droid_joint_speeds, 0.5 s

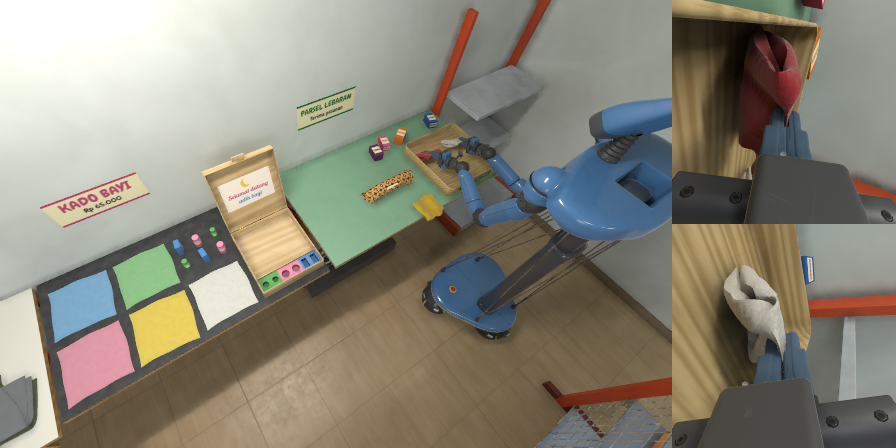R joints -4 10 93 -19 -35 -70, 706 -212 936, 93 -12 -34, 34 -5 94, 6. L joints -24 17 84 -37 -38 129, 709 27 936, 94 -1 -33, 33 -1 94, 3. Torso joints 662. Base. Camera -117 1347 2323, 43 -33 -84, -55 -83 5

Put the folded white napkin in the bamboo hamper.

[0.00, -0.09, 0.19, 0.15, -0.35, -0.14, 0.98, -0.04, -0.11, 0.19, 0.16, -0.23, -0.14, 0.95, 0.000, 0.000, 0.000, 0.000]
